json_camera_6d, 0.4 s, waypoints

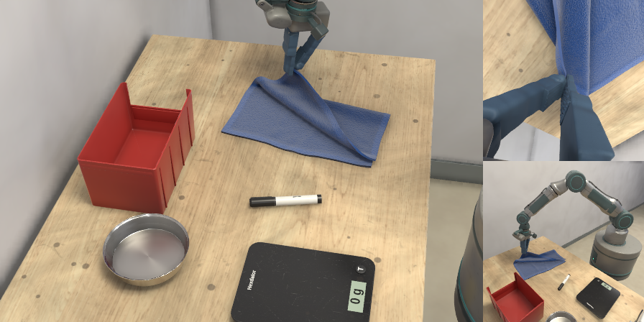R 110 -206 1535, -8 74 67, -96 12 -25, 0. Camera 1867, -5 -73 -68
{"arm": {"position": [0.110, -0.206, 1.535], "rotation": [0.262, 0.662, -0.702, -0.962, 0.118, -0.247], "gripper": 0.000}}

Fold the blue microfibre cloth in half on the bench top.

{"arm": {"position": [0.074, -0.205, 1.493], "rotation": [0.499, 0.638, -0.586, -0.864, 0.317, -0.391], "gripper": 0.000}}
